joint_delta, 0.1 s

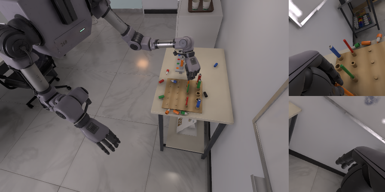R joints -11 4 136 2 -88 3, 380 -280 208, 0 0 -100, 100 0 0, 96, tips 15 -12 123, 26 105 124, 5 106 125, -16 106 122, -40 102 103. L joints 25 17 76 44 -77 -50, 577 327 113, 0 0 -100, -70 72 0, 0, tips 15 -40 124, 21 -57 125, 5 -52 125, -11 -40 62, -27 -38 57. Torso joints 519. Base. Camera 726 -431 849, -36 52 -77, 88 46 -10

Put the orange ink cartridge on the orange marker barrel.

L495516551511463528500t501489496i499507497m500504498r500500497l500500498 B500500500
